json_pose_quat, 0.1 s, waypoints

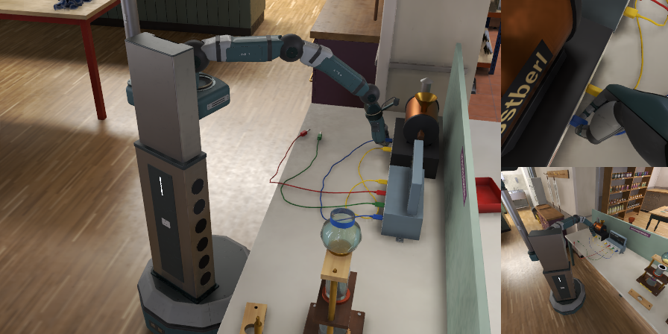R 581 -523 825, 74 -5 -67, -65 -28 -70, 2, tips 11 35 123, 16 59 125, 7 45 63. Base. Camera -1240 -1388 1970, 63 55 -54, 65 -76 -2
{"arm": {"position": [0.581, -0.523, 0.825], "rotation": [0.224, -0.725, 0.555, -0.340], "gripper": 0.002, "thumb": [0.011, 0.035, 0.123], "index": [0.016, 0.059, 0.125], "middle": [0.007, 0.045, 0.063]}, "base": [0.000, 0.000, 0.000]}

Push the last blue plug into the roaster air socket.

{"arm": {"position": [0.584, -0.528, 0.828], "rotation": [0.227, -0.724, 0.554, -0.343], "gripper": 0.000, "thumb": [0.023, 0.075, 0.100], "index": [0.025, 0.018, 0.098]}}
